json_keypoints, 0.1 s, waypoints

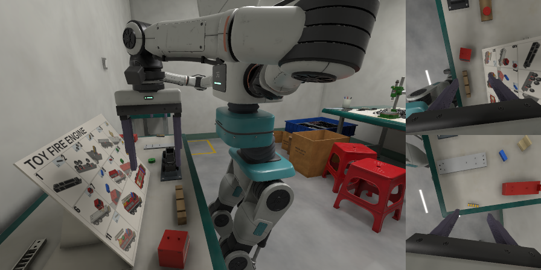R 416 -497 147, 0 0 -100, 96 -29 0, 84. L 379 331 202, 0 0 -100, 100 1 0, 90. Base. Camera 339 745 395, -16 -94 -30, -98 17 -1
{"right": {"points": [416.7, -497.7, 266.9, 366.5, -482.1, 147.0, 466.4, -512.5, 146.7]}, "left": {"points": [379.7, 330.0, 321.7, 434.2, 330.9, 201.5, 324.5, 330.2, 201.8]}, "base": [0.0, 0.0, 0.000]}

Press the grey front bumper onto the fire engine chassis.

{"right": {"points": [415.7, -497.7, 219.6, 365.6, -483.0, 99.6, 465.8, -512.4, 99.6]}, "left": {"points": [379.2, 330.7, 321.7, 434.1, 330.8, 201.7, 324.4, 330.2, 201.7]}, "base": [0.6, 0.0, 0.000]}
